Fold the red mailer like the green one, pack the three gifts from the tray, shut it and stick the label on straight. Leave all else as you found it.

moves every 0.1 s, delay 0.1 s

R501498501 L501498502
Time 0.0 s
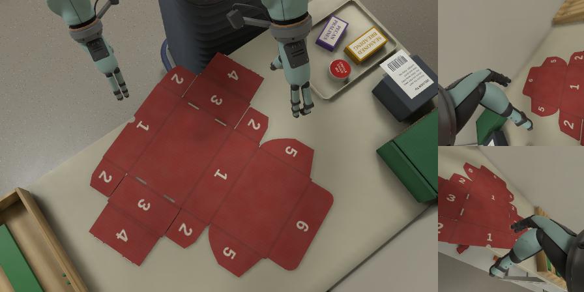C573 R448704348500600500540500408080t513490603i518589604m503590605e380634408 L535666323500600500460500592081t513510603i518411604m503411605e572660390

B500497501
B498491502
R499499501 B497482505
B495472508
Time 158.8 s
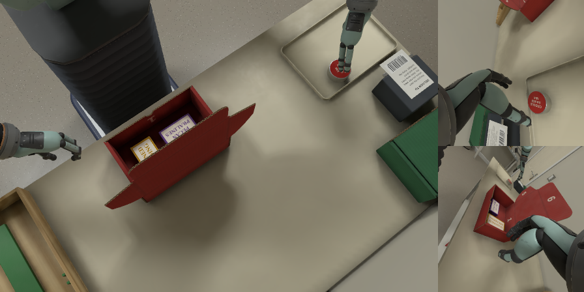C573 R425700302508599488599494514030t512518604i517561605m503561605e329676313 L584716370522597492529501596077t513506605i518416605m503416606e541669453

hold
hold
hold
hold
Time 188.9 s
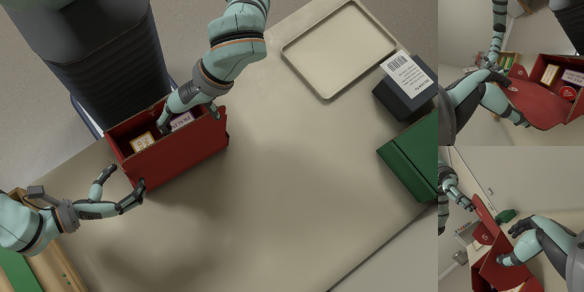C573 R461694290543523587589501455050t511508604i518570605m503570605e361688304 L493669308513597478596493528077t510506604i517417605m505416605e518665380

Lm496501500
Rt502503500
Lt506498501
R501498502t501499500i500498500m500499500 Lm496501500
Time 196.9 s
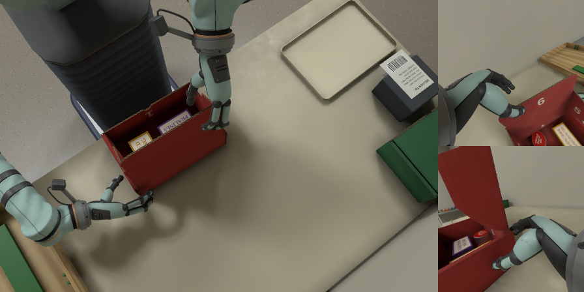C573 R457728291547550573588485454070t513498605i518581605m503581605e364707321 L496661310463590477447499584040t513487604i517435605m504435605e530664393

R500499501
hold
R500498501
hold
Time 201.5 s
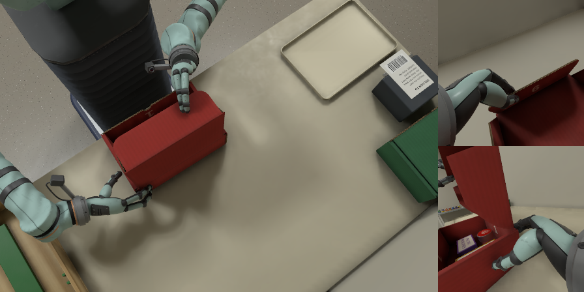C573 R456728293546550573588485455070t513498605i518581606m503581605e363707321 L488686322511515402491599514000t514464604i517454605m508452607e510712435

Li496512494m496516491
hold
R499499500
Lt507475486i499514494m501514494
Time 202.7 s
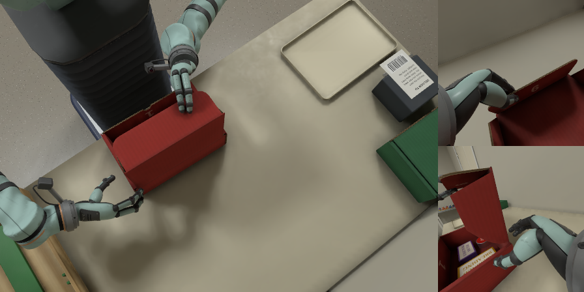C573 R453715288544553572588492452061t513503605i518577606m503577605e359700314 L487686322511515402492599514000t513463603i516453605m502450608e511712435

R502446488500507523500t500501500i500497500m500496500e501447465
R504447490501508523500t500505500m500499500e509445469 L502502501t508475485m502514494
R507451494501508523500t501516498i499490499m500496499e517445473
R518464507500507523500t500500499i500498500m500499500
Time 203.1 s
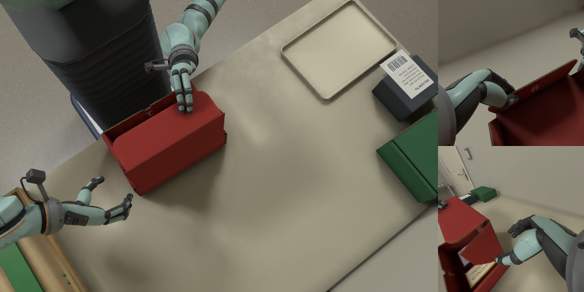C573 R453693282531565569580521444051t513508605i518572606m503571605e358678299 L487686322511515402492599514000t513463603i516453605m502450608e510712435

R530477520500507522500t500496500
R538485529500507521500
R542490533500506520500
R541493533500506519500 L502503500499500500500
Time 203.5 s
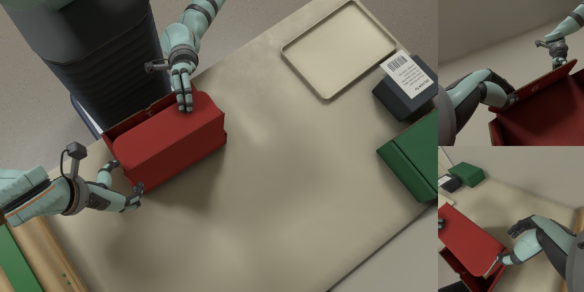C573 R464682288515573567562546437048t513510604i518570606m503570605e373659292 L487686322511515402492599514000t513462603i516452605m502450608e510712435

R536495531500506517500 L502505499497500499500
R525504524500504511500 L503506499497500498500
R513513517 L502506499498500498500
R506517513500500501500 L501505499
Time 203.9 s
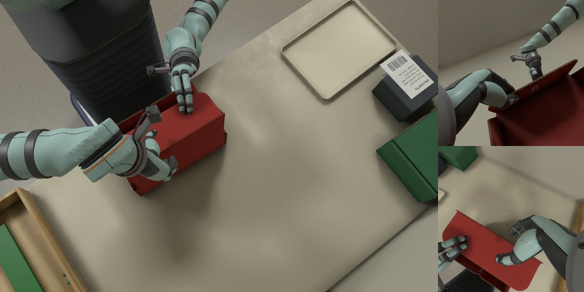C573 R479682301502574567544560433049t513508605i518570606m503570605e394649294 L488687322511510401494599510000t514462603i516452605m502450608e511712435

R503516510500500500500
R501509506
hold
hold
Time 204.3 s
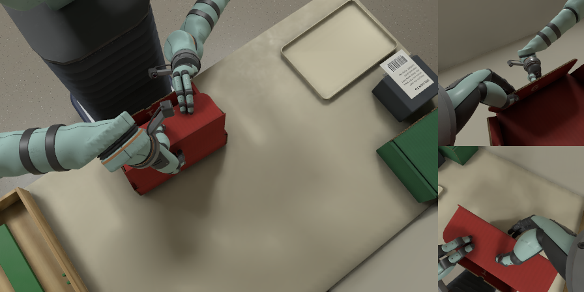C573 R481688305501574567543560433049t513508605i518570606m503570605e396653294 L488688322511509401496600508000t513462603i516452606m502450608e511712435

hold
hold
R499500501499501499500 Lt506480490i500512496m501512495
R498501502498502499500 L500502501t502493497i500504499m500504499
R498500502 L499501508t500501500i500499500m500499500
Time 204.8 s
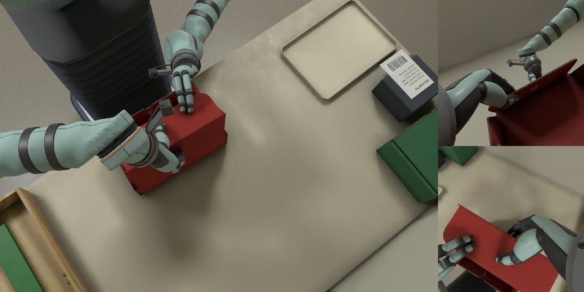C573 R481689305502575566543559432050t513508605i518570606m503570605e396653294 L488688322511509401496600508000t513463603i516452606m502449608e511712435

L499500516t500501500
L502499522502501502500t500501500i500498500m500498500
Rt499503500 L508498524504503504500t500502499i500498499m500498499
Rt498504500 L520499525509507508500t500506500i500495499m500494499
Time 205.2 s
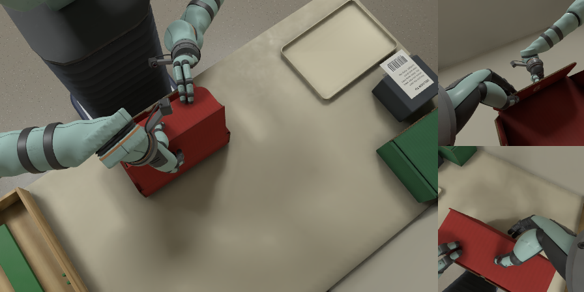C573 R481689305503575566542559431052t514505605i518570606m503570605e395653294 L488688329510512401494599511005t513465604i516449606m502446609e512711441

Rt498505500 L531500526515512512500t500513501i500490500m501491498
Rt498506500 L536499526517515513500t500518501i501486500m501488497e536454539
Re501505501 L536499525517515514500t500520501i501484500m502486497e533449535
Rt498506500 L532499522516513512500t500520500i501483499m501486498e519460530
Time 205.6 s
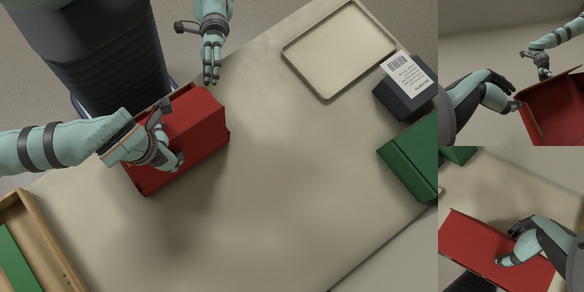C573 R481689306503575566542559431052t513506605i518570606m503570605e395653294 L502689340487533407482592535029t513478604i517438606m502436606e524698457

Rt499507500 L527499517514511510500t500520500i501482499m501485499e498488524
L526502514514510510500t500515500i500488500m500490500e478519516
L525507511516511512500i500495500e484518505
Rt499507500 L520509504517514513500
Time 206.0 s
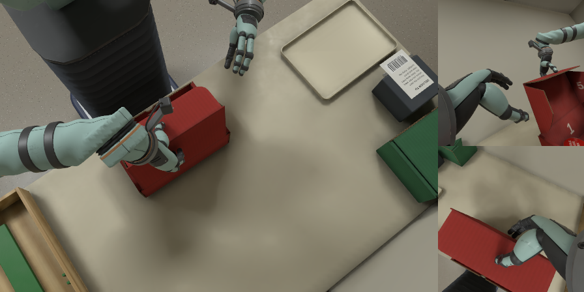C573 R481689306503575566542559431051t513507605i518570606m503570605e395654294 L514691348465550421476577559068t513500605i518419605m503420605e524692468

Rt499507499 L514515491518515514500
L509520480518515514500
L504524473519515514500
Rt499506500 L501525470519515513500
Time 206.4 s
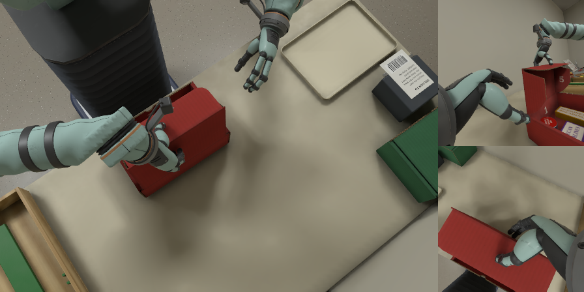C573 R481689306503575566542559431049t513508604i518570606m503570605e395654294 L519699343438558447479552583070t513502605i517420605m503419605e529690459

L500526469519515513500
L500527470518514513500
L499528474516512510500
L498531480512509507500
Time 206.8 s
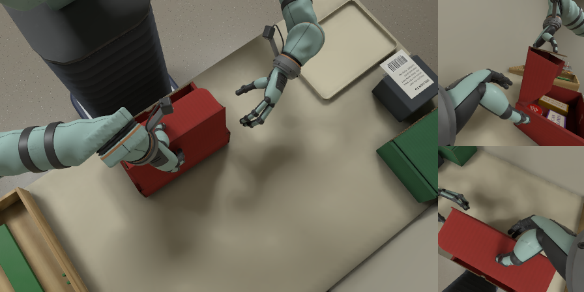C573 R481689306503575566542559431049t513509604i518570606m503570605e395654294 L519711331418553480492524597070t513502605i517420605m503419605e534687435

L496535488507504504500
L492533494
L486522494
L482512492
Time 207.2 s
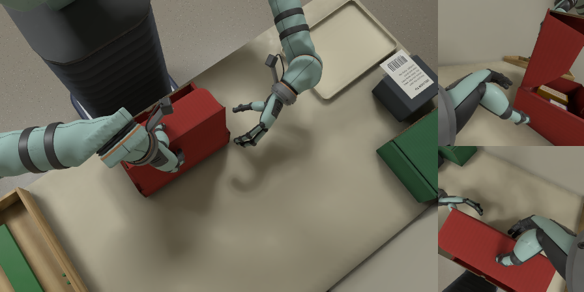C573 R481689306503575566542559431049t513509604i518570606m503570605e395654294 L516726326414549490497515599070t513502605i517420605m503419605e530690420

L480505492500500499500
R501500502499500499500 L481501495e493508498
R508501510497500498500 L484499502
R513502519495500497500t499504500 L489498507
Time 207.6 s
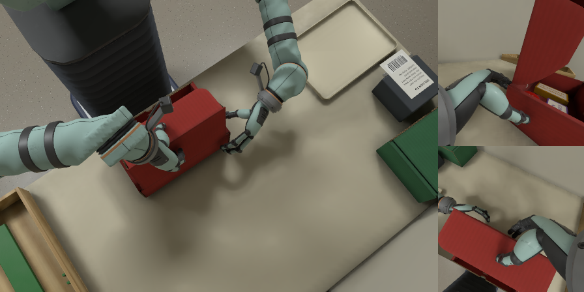C573 R482689306503576565543558431048t511509604i518570606m503570605e395654294 L508728323414550490497515599070t513502605i517420605m503419605e527693418

R515502524493500495500 L495499506
R513503525491500493500t502504501
R508505527488500492500t503504501
R504506527486500491500 L499498500
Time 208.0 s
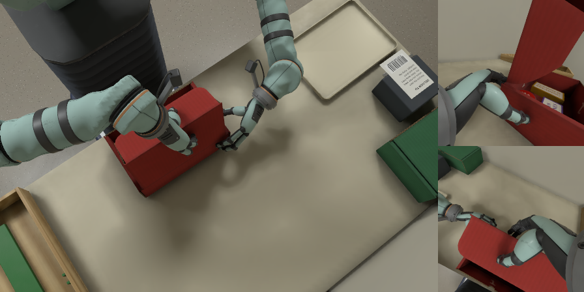C573 R488690315509583556547546424049t510508604i518570606m503571605e399654296 L506728325414550490497515599071t513502605i517419605m503419605e527695421

R500508526486500491500t503503500
R495510524486500491500t502504500i500498500m500498500
R491512522486500490500t502506500i500496500m500496500
R490513520486500490500 Li501500501
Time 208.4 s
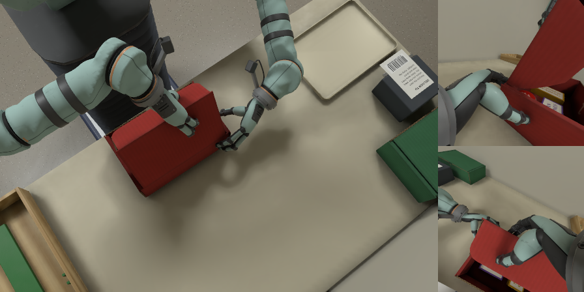C573 R487694325521591536551522417051t511507605i518569606m503572605e399656296 L506728325414550490497515599071t512503604i517419605m503419605e527695421

R490515519485500490500
R490517518485500491500 Lt501499500
R490518517486500491500t501507500 Li500501500
R492516515489500492500i500499500 Lt501498500
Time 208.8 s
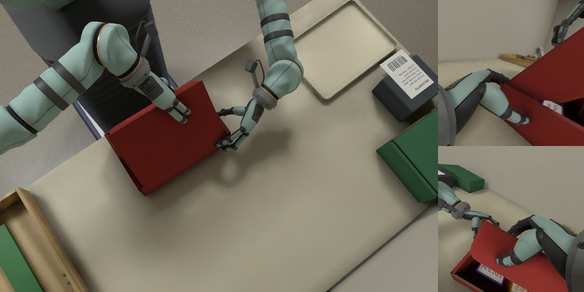C573 R483701332534593515553494415050t511507605i518568606m503572605e399662297 L506728325414550490497515599072t512503604i518419606m503419605e527695421

R496509509494500495500
hold
Li499500499
Lt502498501
R499503503498500499500
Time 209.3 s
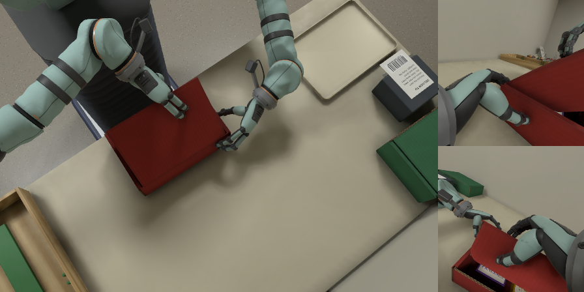C573 R482704334539592507552484416050t511507605i518568606m503572605e399668299 L506728325414550490497515599071t512503604i518419605m503419605e527695421

R499510507492499495500
R498517511487497491500 Lt502497501i501500501
R497519511486498490500e498532512
R496518509487499491500t502506500e494536515
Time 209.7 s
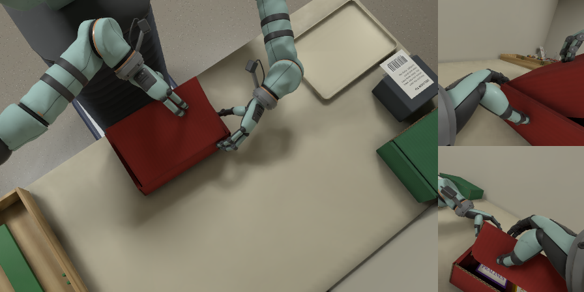C573 R482708336546589498552471420049t510508605i518568606m503572605e400673301 L506728325414550490497515599071t512502605i517419605m503419605e527694421

R496517508487500491500t502505500m501497500e492534516 Li500501500
R496515507491501494500i500500499e493526514
R495508504500502503500t502504500m500498500e496515508
R495501502506502510500t502505500m500497500 Lt503498500i500501500
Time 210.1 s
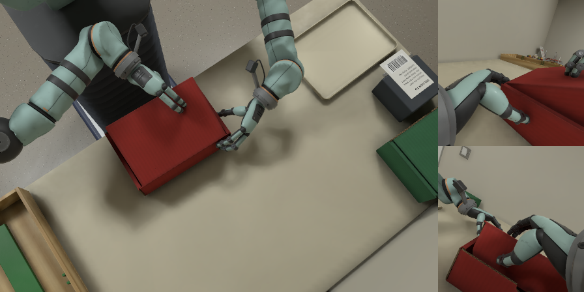C573 R480715339555581482548452427050t510508605i518568606m504572605e397687307 L506728325414550490497515599071t512502605i518419605m503419605e527694421

R496499501t501507499i500498500m499494499
R498500501502500502500t502507499m499495499
R498500500 Lt501499500
Rt501504500 Lt501500500
